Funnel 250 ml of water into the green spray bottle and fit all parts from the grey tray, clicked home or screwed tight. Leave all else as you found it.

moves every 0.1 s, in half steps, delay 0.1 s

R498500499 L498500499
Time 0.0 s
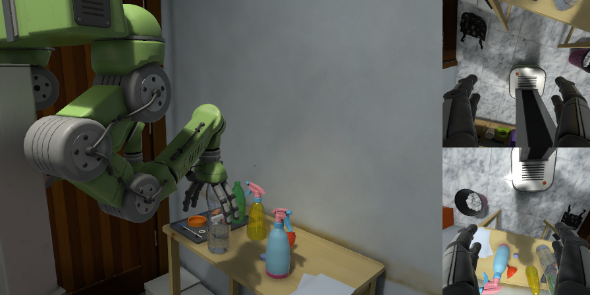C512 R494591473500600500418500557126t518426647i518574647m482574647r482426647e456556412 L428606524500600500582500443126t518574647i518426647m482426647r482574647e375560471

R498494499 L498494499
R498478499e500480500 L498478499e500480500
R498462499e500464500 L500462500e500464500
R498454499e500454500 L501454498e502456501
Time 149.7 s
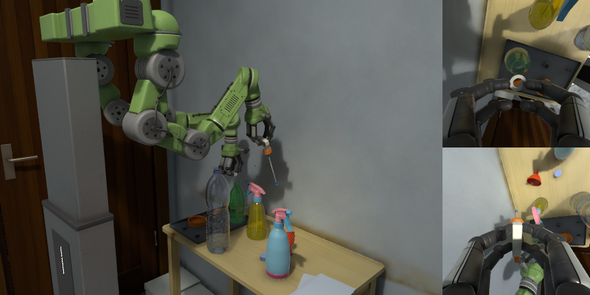C512 R541560572529591529417539461009t518490646i518515646m482513645r482488645e477552517 L511611622500600500444500417020t518519631i518483631m482487630r482514630e440538593

L511508492479500513500i500502499r500501500
L512512491477500517500
L509514491481500514500
L503516495
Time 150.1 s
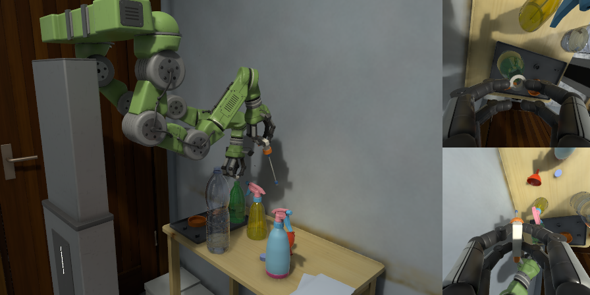C512 R542560572529591529417539461009t518490646i518515646m482513645r482488645e477552517 L514614620489598485444481419020t518519631i518483631m482486630r482515630e451531599

L497514498
L494506499
hold
hold
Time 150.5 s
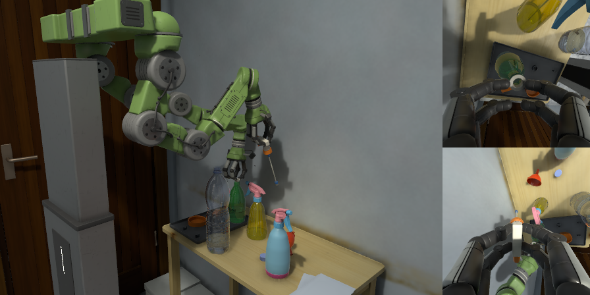C512 R541560572529591529417539461009t518490646i518515646m482513645r482488645e476552516 L514616620487598483445479420020t518519631i518483631m482486630r482515630e456528601

hold
hold
L498502499
L497506498
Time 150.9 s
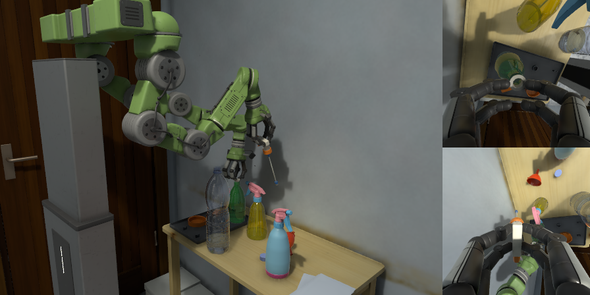C512 R542561572529591529417539461009t518490646i518515646m482513645r482488645e477552516 L514617620487598483445479420020t518519631i518483631m482486630r482515630e455528601

Rt500528484i499462477 L497508498
L496508500
hold
hold
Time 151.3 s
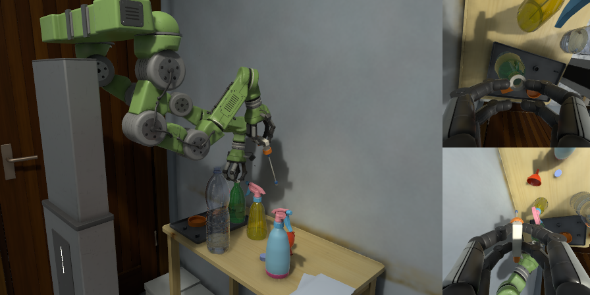C512 R541560572529591529417539461009t519490646i518515646m482513645r482488645e476552516 L514619620487598483445479420020t518519631i518483631m482486630r482515630e456529601

hold
hold
hold
hold
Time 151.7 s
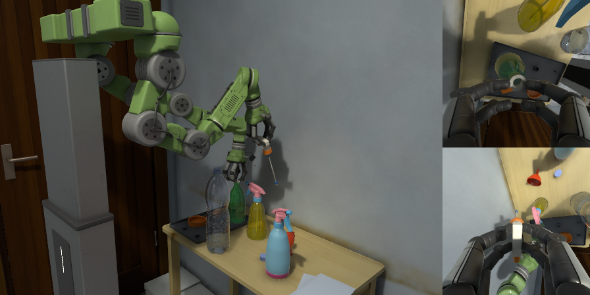C512 R542560572529591529417539461009t519490646i518515646m482513645r482488645e476552516 L514619620487598483445479420020t518519631i518483631m482486630r482515630e456529601

L493496496
hold
hold
hold
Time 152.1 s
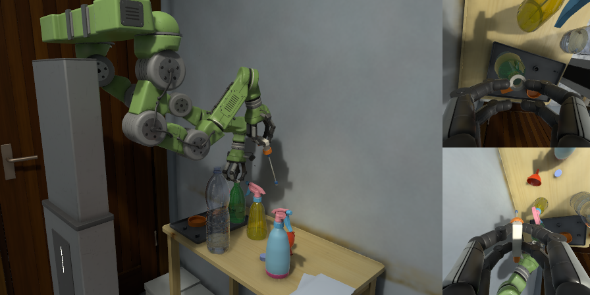C512 R542560572529591529417539461009t519490646i518515646m482513645r482488645e476552516 L514619620488598483445479420020t518519631i518483631m482486630r482515630e456529601

Lt500499499i500502499
Lt500499500i500501500
Lt500501500i500499500e499504502
Lt500502500m500498500r500502500
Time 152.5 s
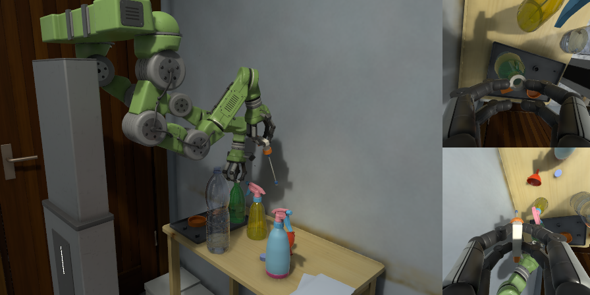C512 R542560572529591529417539461009t519490646i518515646m482513645r482488645e476552516 L514619620487598483445479420020t518519631i518483631m482486630r482515630e456529601

Lt500502500i500498500m500497500r500503500
Lt500503500i500497500m500496500r500504500
Lt500505500i500494500m500493500r500506500
Lt500509500i500490499m500488500r500511500
